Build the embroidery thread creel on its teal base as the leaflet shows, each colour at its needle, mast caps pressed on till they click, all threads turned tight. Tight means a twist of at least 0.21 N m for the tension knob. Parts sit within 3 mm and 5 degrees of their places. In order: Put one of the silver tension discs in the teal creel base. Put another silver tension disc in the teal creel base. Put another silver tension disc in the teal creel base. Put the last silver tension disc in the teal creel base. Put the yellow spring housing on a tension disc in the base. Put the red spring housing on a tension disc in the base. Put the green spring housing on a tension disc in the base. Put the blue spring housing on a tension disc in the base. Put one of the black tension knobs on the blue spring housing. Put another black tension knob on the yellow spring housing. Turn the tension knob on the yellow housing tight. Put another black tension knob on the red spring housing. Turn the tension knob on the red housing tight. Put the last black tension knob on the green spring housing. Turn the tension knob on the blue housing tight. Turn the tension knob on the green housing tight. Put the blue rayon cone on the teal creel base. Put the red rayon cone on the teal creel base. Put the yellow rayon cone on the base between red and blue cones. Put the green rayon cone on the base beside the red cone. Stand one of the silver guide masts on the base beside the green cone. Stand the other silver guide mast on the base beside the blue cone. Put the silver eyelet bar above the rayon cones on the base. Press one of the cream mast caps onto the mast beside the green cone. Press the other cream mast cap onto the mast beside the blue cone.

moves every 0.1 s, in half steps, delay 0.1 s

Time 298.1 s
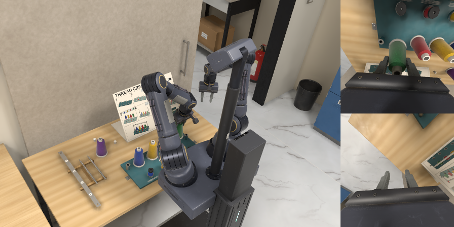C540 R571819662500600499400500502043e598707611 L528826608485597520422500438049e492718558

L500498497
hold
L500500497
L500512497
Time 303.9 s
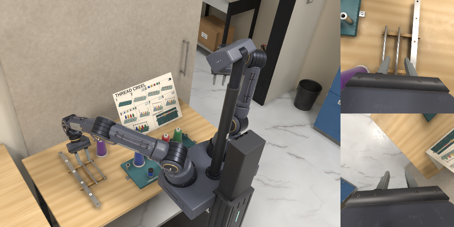C540 R587793673500600500400500502043e610705603 L406845551530588463422500437041e440757525

L507530496
L507540496499502499500
L504540499499502501500
L503536500
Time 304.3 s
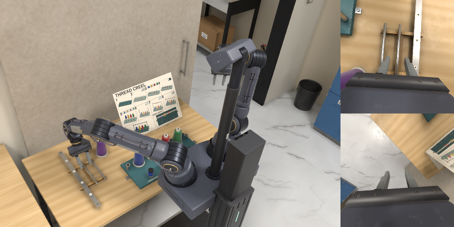C540 R587793673500600500400500502043e610705603 L407852550530588462421500438041e439760526

L503530500
L501518499
hold
hold
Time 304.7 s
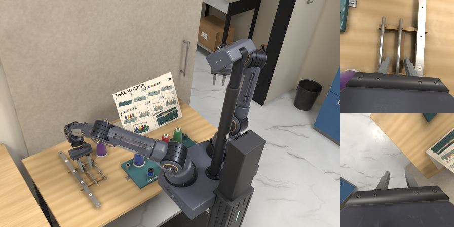C540 R587793673500600500400500502043e610705603 L407858550529588462421500438041e438764527

L501498499
L501498499500500500460
hold
hold
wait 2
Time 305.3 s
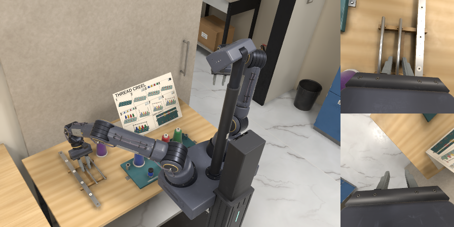C540 R587793673500600500400500502043e610705603 L407858550529588462421500438019e438764527

hold
hold
hold
L503472500
L503442500503500500500
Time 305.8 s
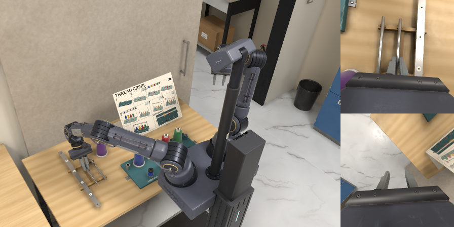C540 R587793673500600500400500502043e610705603 L407858550529588462421499438009e438764527

L507412504509494506500
L516400510516486513500e527416453
L530396518520482517500
L544400527518482518500
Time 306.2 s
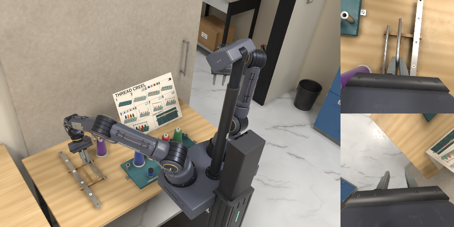C540 R587793673501600500400501502043e610705603 L409842551527591469424500435009e442751521

L557410534518482518500
L567418538518482518500
L575426541517482520500
L582434545517480520500
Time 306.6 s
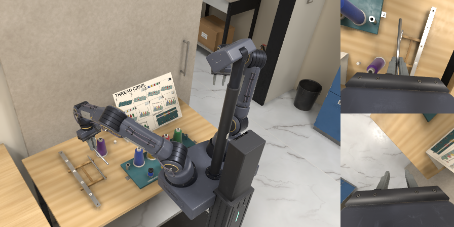C540 R587793673501600500400501502043e609705603 L420822558516598485434499425009e454730512

L586442546518482521500
L585448545516482521500
L588452548514482523500
L591456548514482523500
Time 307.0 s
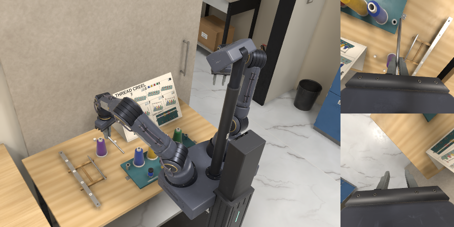C540 R587793673501600500400501502043e609705603 L437810568501600499445499417009e470716507

L594460548514482523500
L591464545513482521500
L591468548511482523500e520488506
L594468548511482525500
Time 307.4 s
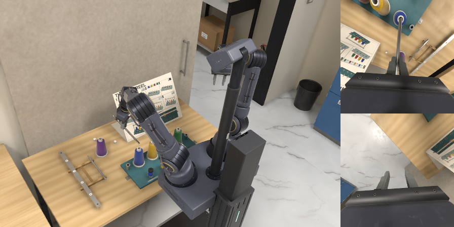C540 R587793673500600500400500502043e609705603 L457802578483598508457500410009e482709506

L592472546510482524500
L595474546510482524500
L595478546509480525500
L594480545509480525500
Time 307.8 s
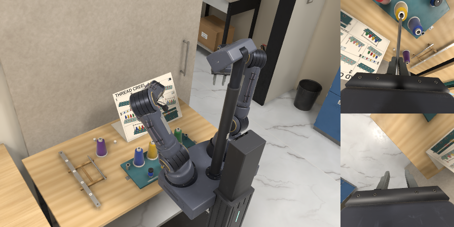C540 R587793673501600500400500502043e609705603 L477796589464592511469499405009e483708513

L595482546506482525500
L598484546506482525500
L595486543506482525500e550522628
L596488542504482527500e568528627
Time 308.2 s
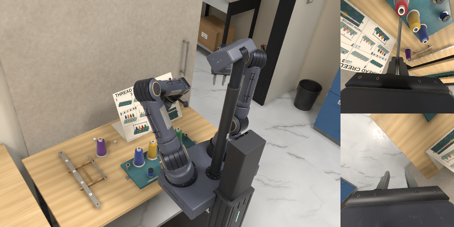C540 R587793673501600500400500502043e609705603 L497792599445583509482499402009e487710537

L596494542503482528500e592532617
L596500542503482528500e621530594
L598506543502482527500e646530574
L595510541500482525500e657536554
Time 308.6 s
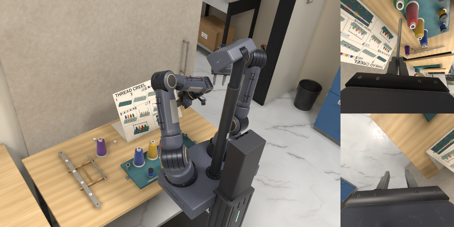C540 R587793673500600500400500502043e609705603 L518791609428570502497499400009e507716561

L589524538500482525500e659552545
L582542534499484527500e656572536
L555566521499488521500e627574525
L527584507500492514500e598566515
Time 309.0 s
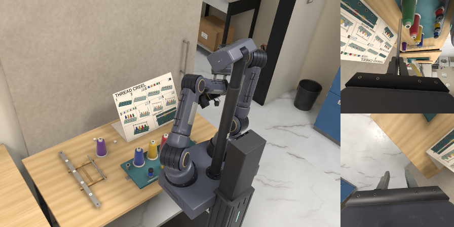C540 R587793673500600500400500502043e609705603 L537796618417554490511499401009e540727572

L507574501501496507500e568548505
L501550499e544532501
L500532497
L500520497
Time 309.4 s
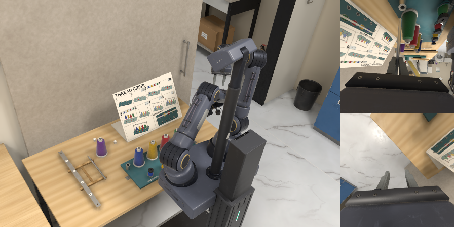C540 R587793673500600500400500502043e609705603 L541811619413548487515500401009e556738573

L500514497500500500500
L500508497
hold
L500500497
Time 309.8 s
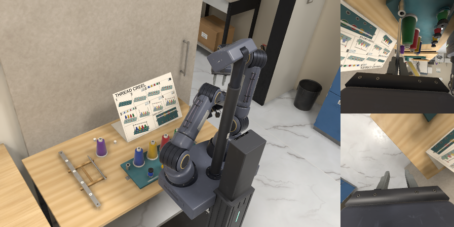C540 R587793673500600500400500502043e609705603 L541815619413548487515500401009e557740574

hold
hold
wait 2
L499498496
L497498494
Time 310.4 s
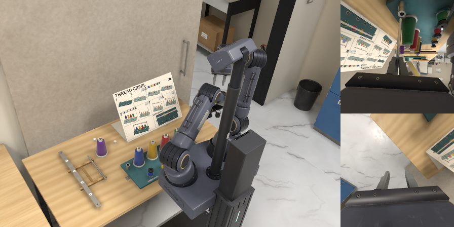C540 R587793673500600500400500502043e609705603 L541815619413548487515500401009e557740574

hold
hold
hold
L497508494
L497520492
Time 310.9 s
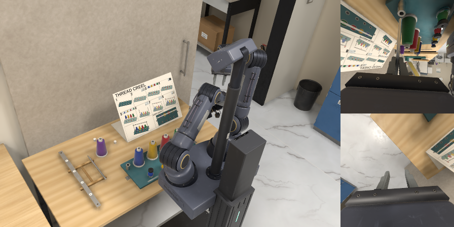C540 R587793673500600500400500502043e609705603 L541816619413548487515500401009e557740574

L497528494
L499526496
L500516497
L499506496
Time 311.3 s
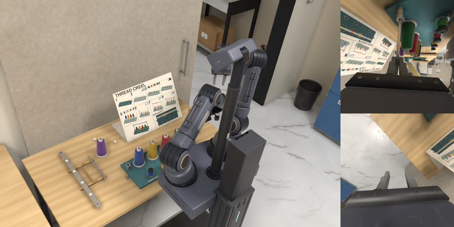C540 R587793673500600500400500502043e609705603 L541821618414549487515500401009e558742575

hold
hold
L499514496
L499530496
L499530496
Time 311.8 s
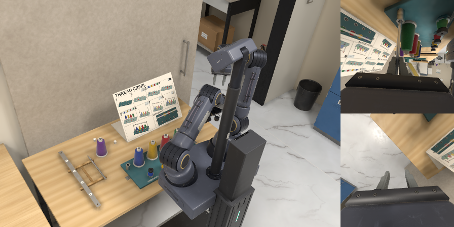C540 R587793673500600500400500502043e609705603 L541823618414549487515500401009e558743576

L497520497499500501525
L497510497
hold
hold
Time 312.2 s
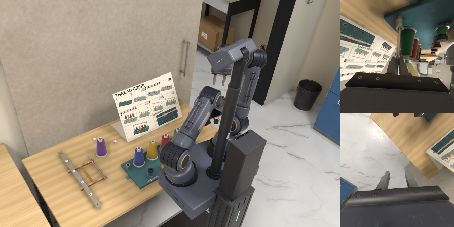C540 R587793673500600500400500502043e609705603 L541827618413549487515500401017e559746577

hold
hold
hold
hold
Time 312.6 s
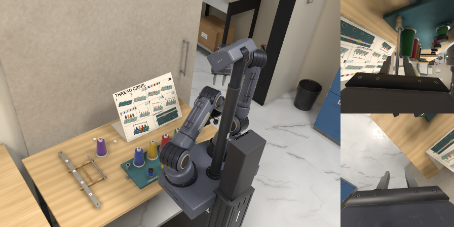C540 R587793673500600500400500502043e609705603 L540828618413548487515500401034e559747577

L503498497501500493500
L506496497503502483500
L507494499504502470500
L507492499504502465500
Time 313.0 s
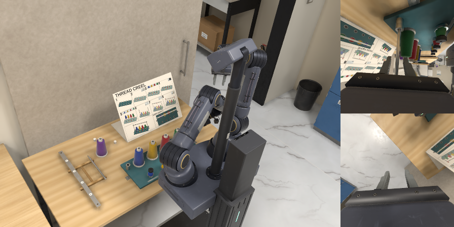C540 R587793673500600500400500502043e609705603 L541827618416553488514500401034e558744576

L510490499505502463500
L513492499505502463500
L513492499504502462500
L511490500505502463500
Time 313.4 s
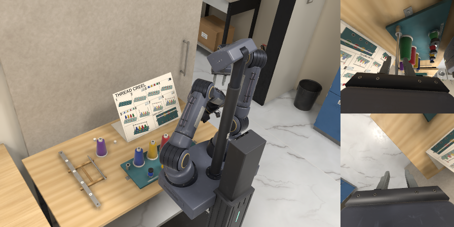C540 R587793673500600500400500502043e609705603 L543826618433574492512500401034e547733574

L511484500506502469500
L513478499503502477500
L516466499500502483500
L518458498501502487500e473480487
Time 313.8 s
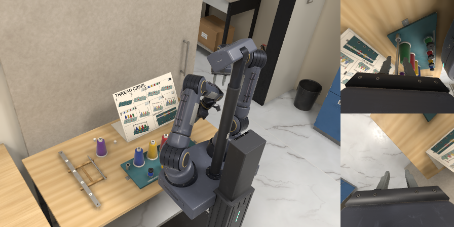C540 R587793673500600500400500502043e609705603 L546822619453588495510500401034e536724570

L517452500501504490500
L517452500501504490500
L520452500501502490500
L518450498501502490540
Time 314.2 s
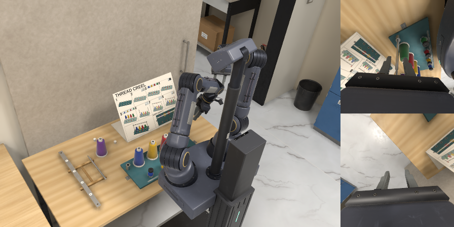C540 R587793673500600500400500502043e609705603 L550814619459591497508500400034e532721567

L514440500501500490540
L503436497500498489540
L465440487500498492540
L425452476501498493540
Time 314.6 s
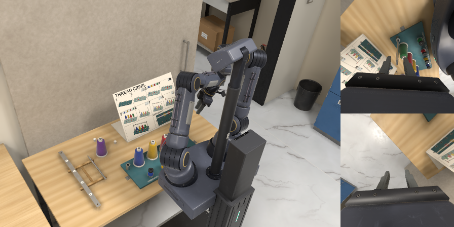C540 R587793673500600500400500502043e609705603 L552802620466594497508500400042e529717563

L401468469501498493529
L395482467499498493500
L394492468499498493500
L395496469501498493500e432486452
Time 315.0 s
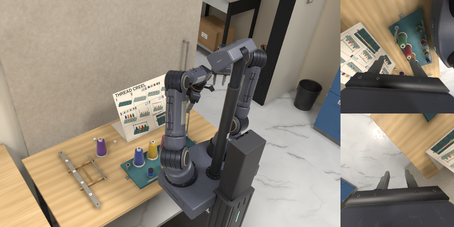C540 R587793673500600500400500502043e609705603 L534794614472596497509500400079e515709552

L394500468501498493500
L392502467500498494500
L394504468500498494500
L395506469501500493500
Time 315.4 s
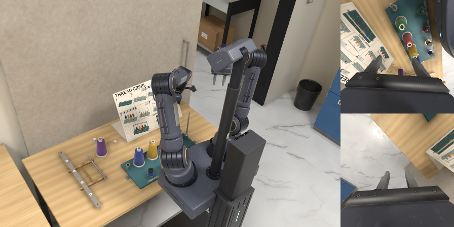C540 R587793673500600500400500502043e609705603 L510795608477597497510500401086e501707541

L395510469501498493500
L394512468501498493500
L392512467500498494500
L395514469500498494500
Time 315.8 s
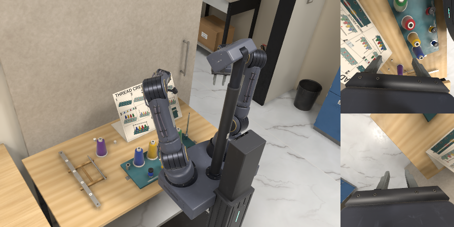C540 R587793673500600500400500502043e609705603 L488797602482598498511500401086e493706532

L392518469501498493500
L395520469501498493500
L397522468501498496500
L398526469503498494500
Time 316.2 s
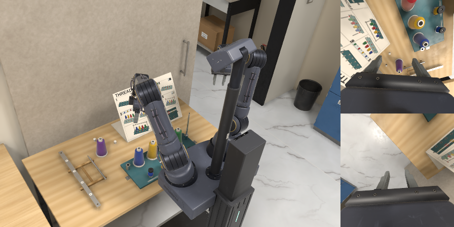C540 R587793673500600500400500502043e609705603 L465801596488599498512499401086e486708528

L397530468501498493500
L397534471501500493500
L401542472500500494500
L409548472500498494500
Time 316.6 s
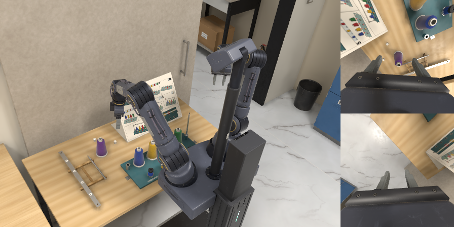C540 R587793673500600500400500502043e609705603 L443807590493600499513500401086e478712528

L418560475503498494500
L428570479503498494500e442548516
L450568485501498496500
L476558490500498497500
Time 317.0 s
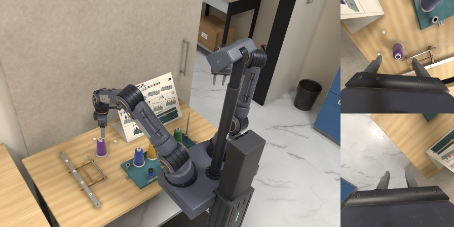C540 R587793673500600500400500502043e609705603 L424820585498600499514500401086e467721532

L493534496501500499500
hold
hold
hold
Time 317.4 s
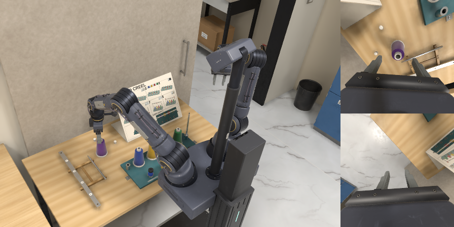C540 R587793673500600500400500502043e610705603 L421829584500600500515500401086e462725534

hold
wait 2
L503498500
hold
hold
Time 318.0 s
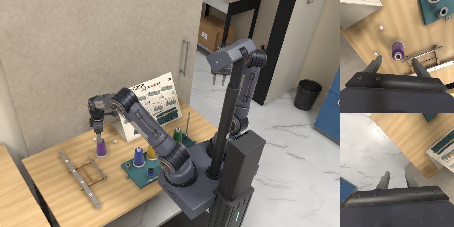C540 R587793673500600500400500502043e609705603 L421828584500600500515500401086e462725534

hold
L503516497
L504530496
L504538496499500499500
L504538496
